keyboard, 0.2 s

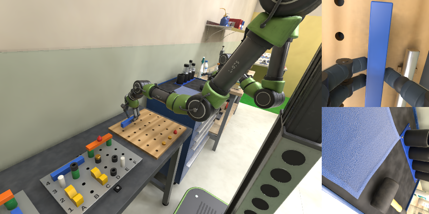R 384 345 1098, -33 67 67, -29 -74 60, 126, tips 0 -75 146, 12 74 147, -12 74 147. L -121 514 784, 0 100 1, -83 -1 55, 15, tips 0 16 145, 12 -16 146, -12 -15 147. Base. Camera 1439, 5 47 88, 99 -11 0

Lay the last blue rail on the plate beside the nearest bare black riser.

L> a1 r3 s22 k1 q8 x14
